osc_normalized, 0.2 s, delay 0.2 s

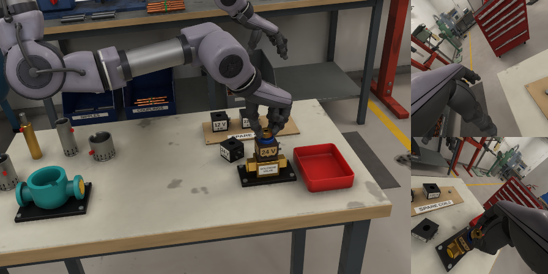R 467 -342 123, 0 -1 -100, 97 24 -1, 17, tips 14 31 124, 22 64 126, 5 63 125, -12 42 56, -28 40 51. L 623 1 134, 0 0 -100, -100 0 0, 96, tips 15 12 123, 26 -105 124, 5 -106 125, -16 -106 122, -40 -102 103. Camera 156 -1024 589, 21 82 -54, 95 -30 -8

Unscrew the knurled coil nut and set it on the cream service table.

[-0.002, -0.001, 0.002, -0.004, 0.008, 0.628, 0.95, 0.000, 0.000, 0.000, 0.000, 0.000, 0.000, 0.000, 0.000, 0.000, 0.000, 0.000, 0.000, 0.000, 0.000, 0.000, 0.000, -0.001, 0.000, 0.000, 0.000, 0.000, -1.00, 0.000, 0.000, 0.000, 0.000, 0.000, 0.000, 0.000, 0.000, 0.000, 0.000, 0.000, 0.000, 0.000, 0.000, 0.000]
